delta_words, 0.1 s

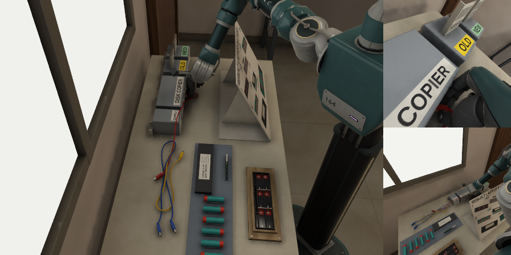R 4 996 1189, -7 100 -1, -11 0 99, 7, tips 15 34 124, 24 53 125, 6 58 125, -10 40 66, -21 39 60. Base. Camera 1012, 0 71 70, 100 -1 0

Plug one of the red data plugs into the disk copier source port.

R up 1 close 7t501513496i499497498m500493497r500500497l500500497 B500500500
